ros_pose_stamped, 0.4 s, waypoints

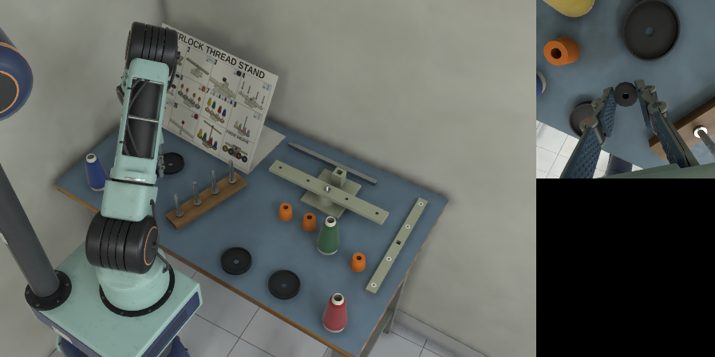R 399 323 820, 0 -1 -100, 75 -66 1, 30. Base. Camera -353 -582 2083, 54 37 -75, 56 -83 -1
pose: {position: {x: 0.3986, y: 0.3228, z: 0.8205}, orientation: {x: 0.912, y: 0.411, z: -0.001, w: 0.003}}
gripper: {position: 0.0300}
base: {forward: 0.0000, left: 0.0000, turn_left: 0.000}

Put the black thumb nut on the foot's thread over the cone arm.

pose: {position: {x: 0.4619, y: 0.1939, z: 0.9059}, orientation: {x: 0.822, y: 0.570, z: -0.002, w: 0.000}}
gripper: {position: 0.0247}
base: {forward: 0.0001, left: 0.0000, turn_left: 0.000}
